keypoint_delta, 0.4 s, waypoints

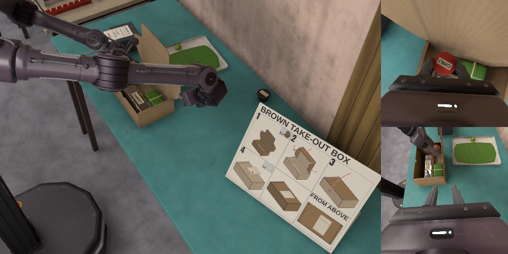R -13 1059 1039, -40 67 63, 85 0 53, 34. L -199 1167 1252, 38 84 38, 70 1 -71, 55. Base. Camera 1254, 0 77 64, 100 0 0

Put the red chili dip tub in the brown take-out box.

R500500499501500501501500500 L505552504507500492493500507 B500500500
